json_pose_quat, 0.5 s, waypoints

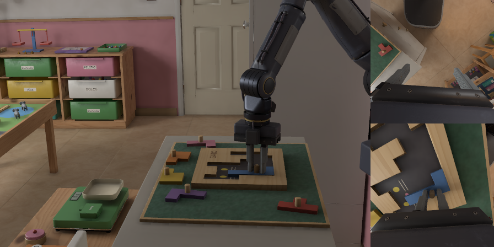R 404 -339 41, 0 0 -100, -50 86 0, 22. L 423 138 270, 0 0 -100, 0 100 0, 110. Base. Camera 1274 641 557, -53 -80 -29, -83 56 -3
{"right": {"position": [0.404, -0.339, 0.041], "rotation": [0.000, -0.261, 0.965, 0.001], "gripper": 0.022}, "left": {"position": [0.423, 0.138, 0.270], "rotation": [0.001, 0.000, -1.000, 0.000], "gripper": 0.110}, "base": [0.000, 0.000, 0.000]}

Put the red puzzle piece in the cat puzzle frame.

{"right": {"position": [0.405, -0.338, 0.050], "rotation": [0.000, -0.260, 0.966, 0.002], "gripper": 0.030}, "left": {"rotation": [0.000, 0.000, -1.000, 0.000]}, "base": [0.000, 0.000, 0.001]}
